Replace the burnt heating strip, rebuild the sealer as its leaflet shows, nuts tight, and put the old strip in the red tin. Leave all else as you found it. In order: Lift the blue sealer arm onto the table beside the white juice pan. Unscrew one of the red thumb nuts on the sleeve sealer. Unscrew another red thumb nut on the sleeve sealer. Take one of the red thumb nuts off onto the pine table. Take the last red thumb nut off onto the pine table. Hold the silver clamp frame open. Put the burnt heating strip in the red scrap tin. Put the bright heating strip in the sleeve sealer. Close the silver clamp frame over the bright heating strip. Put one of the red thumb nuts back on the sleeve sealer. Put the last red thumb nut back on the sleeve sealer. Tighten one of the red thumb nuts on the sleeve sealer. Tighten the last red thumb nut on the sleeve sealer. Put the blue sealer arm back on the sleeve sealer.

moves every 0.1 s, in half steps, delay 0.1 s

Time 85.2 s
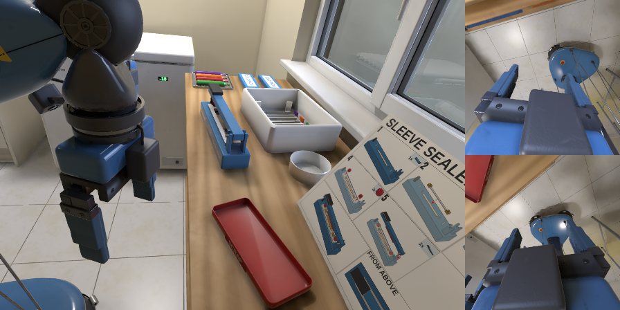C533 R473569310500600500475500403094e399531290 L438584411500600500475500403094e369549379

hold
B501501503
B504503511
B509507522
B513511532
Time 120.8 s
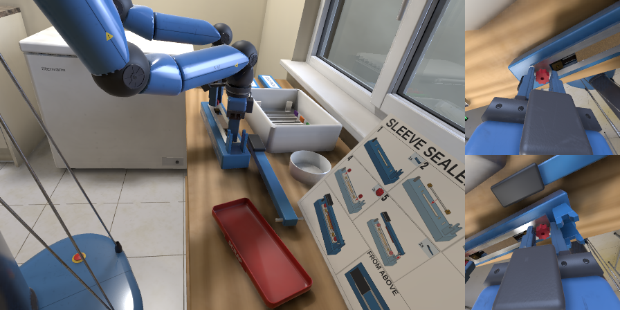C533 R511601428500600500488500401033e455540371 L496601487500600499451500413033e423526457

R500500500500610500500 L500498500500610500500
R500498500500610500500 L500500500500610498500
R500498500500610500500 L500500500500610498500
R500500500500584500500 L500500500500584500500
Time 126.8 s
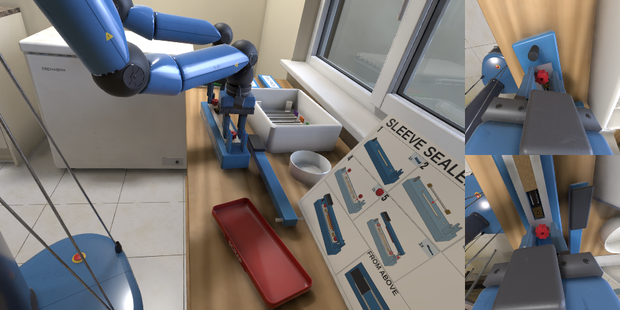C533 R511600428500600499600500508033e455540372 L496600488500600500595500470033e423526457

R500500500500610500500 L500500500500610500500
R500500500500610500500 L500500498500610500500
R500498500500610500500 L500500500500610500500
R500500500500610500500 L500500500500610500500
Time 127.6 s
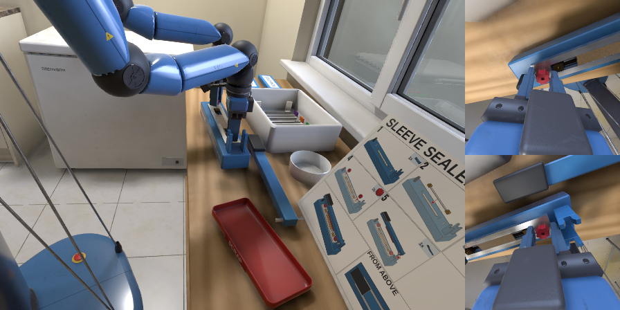C533 R511601428500600500498500400033e455540372 L496601488500600499460500408033e424525457

R500500500500610500500 L498498500500610498500
R500500500502610500500 L500500500500610498500
R500500500500610500500 L500500500500610500500
R500500500500610500500 L500498498500608500500
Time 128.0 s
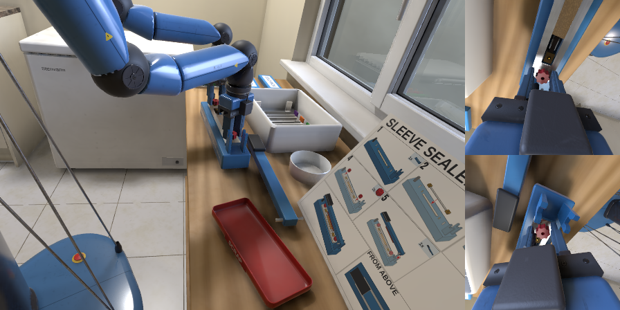C533 R511601428500600500424500434033e455540371 L496601488500600499405500468033e423526457

R500498500500584500500 L500500498500584500500
R499500498500540500500 L500500500500540500500
hold
R500500500
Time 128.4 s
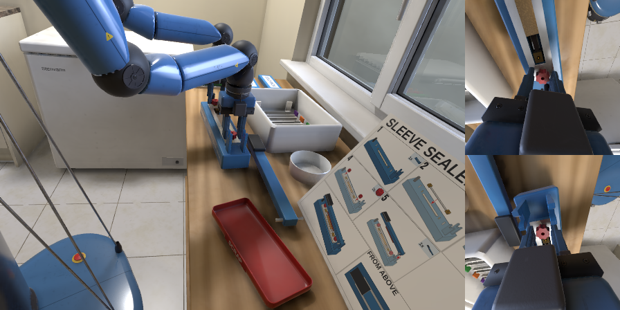C533 R511601428500600500402500478033e455540372 L496601487500600499401500517033e424525457

R500498500500500500467 L498500500500500500467
hold
hold
L500498500
hold
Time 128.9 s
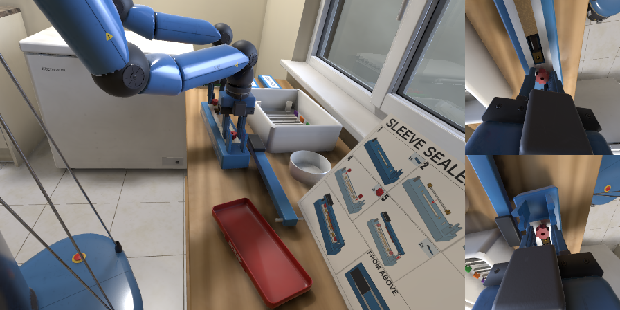C533 R511601428500600500402500478031e455540372 L496601487500600499401500517028e424525457

hold
R500500500500474500500 L500498500500474500500
R500500500500430500500 L500498500500430500500
R500500500500400500500 L500498500500402500500
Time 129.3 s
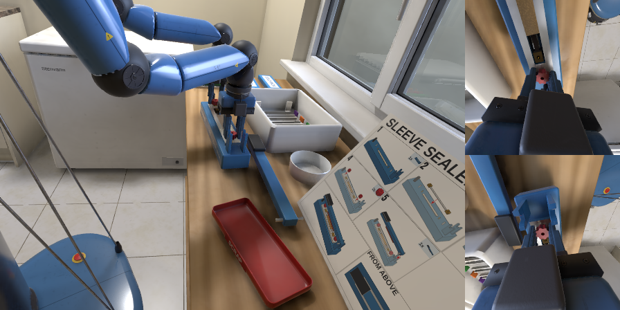C533 R511601428500600500404500471027e455540372 L496601487500600499400500509027e424525457

R500498500500392500500 L500498500500392500500
R500498500500390500500 L502498500500390500500
R500498500500390500500 L502498500500390500500
R500498500500390500500 L502498500500390500500
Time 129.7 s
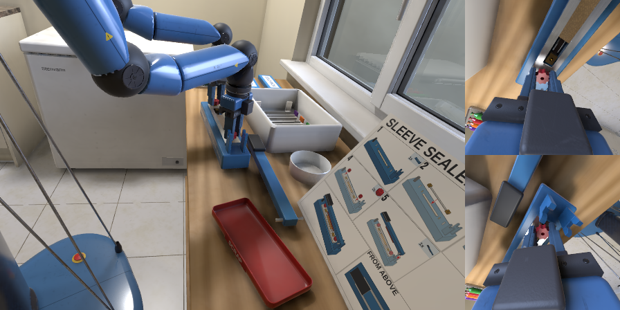C533 R511601428500600500454500411027e455540371 L495601487500600499423500436027e423526457

R498498500500390500500 L502498500500390502500
R498498500500390500500 L502498500500390502500
R498498500500390500500 L502498500500390500500
R498498500500390500500 L502498500500390500500
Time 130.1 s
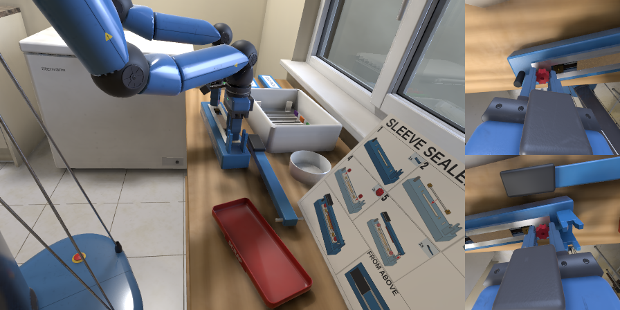C533 R511600428501600500535500406027e455540371 L495601487500600500496500400027e423526457

R498498500500390500500 L501498502500390500500
R500498500500390500500 L501496502500390500500
R500498500498390500500 L501496502500390500500
R500498498498390500500 L501496502500390500500
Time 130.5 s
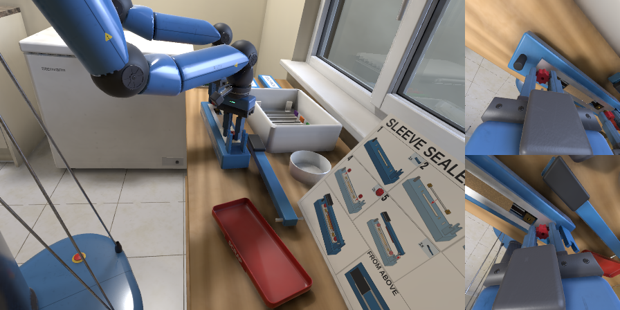C533 R511600428500600500593500463027e455540371 L495601487500600500572500430027e423526457

R500498498500390500500 L501496502500390500500
R500498498498390500500 L501496502500390500500
R500498498498390500500 L501496502500390500500
R500498498500390500500 L501496502500390500500
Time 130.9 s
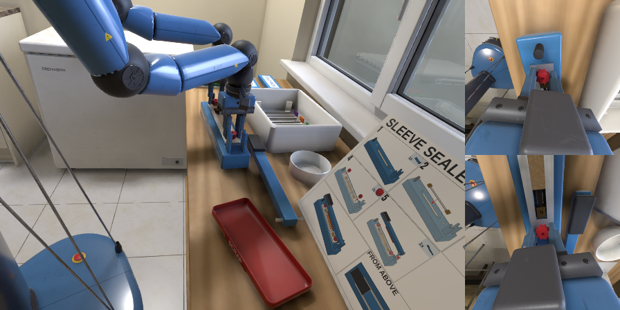C533 R511600428500600500590500544027e455540371 L496601487500600500600500506027e423526457

R500498498500390500500 L500496502500390500500
R500498498498390500500 L500496502500390500500
R500498500498390500500 L500496502500390502500
R500498500500390500500 L500496502500390502500
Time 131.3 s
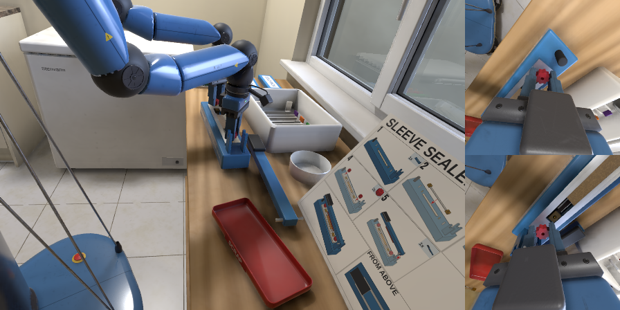C533 R511600428500600500527500596027e455540371 L496600487500600500562500578027e423526457

R500496500500390500500 L500496502500390500500
R500496500500416500500 L500494502500414500500
R500494500500460500500 L498494500500458500500
hold
